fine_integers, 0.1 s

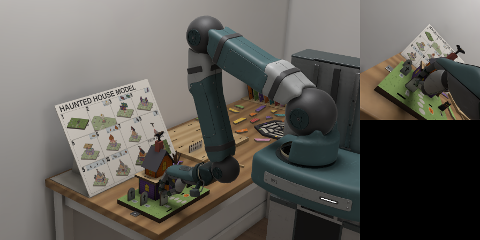R 51 -413 850, -2 -40 -92, -6 -91 40, 0, tips 21 55 118, 22 67 127, 5 37 70. Base. Camera 1169 479 1620, -74 -57 -35, -62 78 3
5099,-41294,85006,27266,-910,-51,0,2135,5485,11825,2199,6716,12676,525,3654,7032,0,0,0

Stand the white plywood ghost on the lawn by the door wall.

5093,-41268,84892,27297,-906,-56,840,2183,3080,12653,2198,7542,12674,525,3651,7070,-2,0,0
